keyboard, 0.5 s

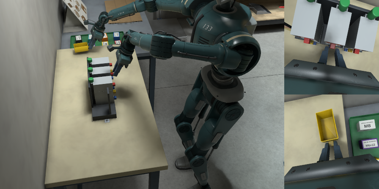R -327 958 1530, -48 87 -14, -28 0 96, 15. L -133 853 1121, -43 90 -8, -17 0 98, 22. Base. Camera 1875, 0 67 74, 100 0 0

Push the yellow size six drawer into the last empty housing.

R> d65 r66 s86 k1 e1 j1 x7 L> d73 r23 s61 i1 l2
